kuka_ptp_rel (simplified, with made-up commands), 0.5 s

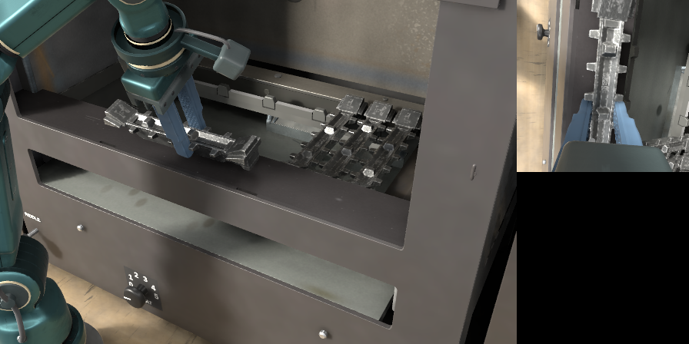R joints 2 0 59 23 110 -130, 223 38 140, 19 36 -92, 64 67 39, 22. Camera 173 -541 489, 18 80 -57, 97 -24 -3

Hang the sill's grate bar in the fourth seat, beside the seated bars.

PTP_REL {A1 -12.29, A2 4.75, A3 -8.70, A4 -9.89, A5 -3.27, A6 32.11}
GRIP(0.0)
